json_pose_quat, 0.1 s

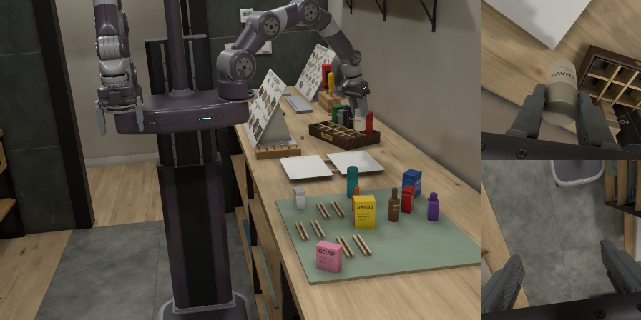R 306 -165 316, 0 0 -100, 0 100 0, 94. L -144 676 171, -9 21 -97, -90 -45 -1, 39. Base. Camera 1725 42 705, -94 8 -34, 11 99 -7
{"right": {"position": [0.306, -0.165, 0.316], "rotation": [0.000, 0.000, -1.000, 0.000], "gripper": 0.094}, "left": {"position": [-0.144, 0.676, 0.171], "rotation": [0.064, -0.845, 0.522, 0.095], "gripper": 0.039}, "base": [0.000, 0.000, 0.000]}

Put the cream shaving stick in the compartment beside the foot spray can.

{"right": {"position": [0.305, -0.165, 0.316], "rotation": [0.000, 0.000, -1.000, 0.001]}, "left": {"position": [-0.199, 0.684, 0.163], "rotation": [0.059, -0.866, 0.487, 0.102], "gripper": 0.033}}
